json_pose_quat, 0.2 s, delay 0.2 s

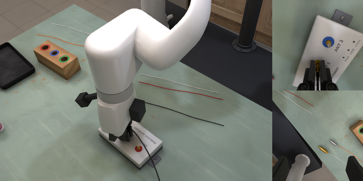R 369 -167 290, -3 17 -99, 84 -53 -12, 89. L 545 90 61, -1 0 -100, -90 -43 1, 7. Camera 751 449 653, -39 -55 -74, -75 65 -9
{"right": {"position": [0.369, -0.167, 0.290], "rotation": [0.082, -0.875, -0.476, -0.025], "gripper": 0.089}, "left": {"position": [0.545, 0.090, 0.061], "rotation": [0.002, 0.847, -0.532, -0.002], "gripper": 0.007}}

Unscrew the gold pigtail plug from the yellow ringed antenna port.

{"left": {"position": [0.546, 0.091, 0.061], "rotation": [0.000, 0.913, -0.409, 0.001], "gripper": 0.023}}
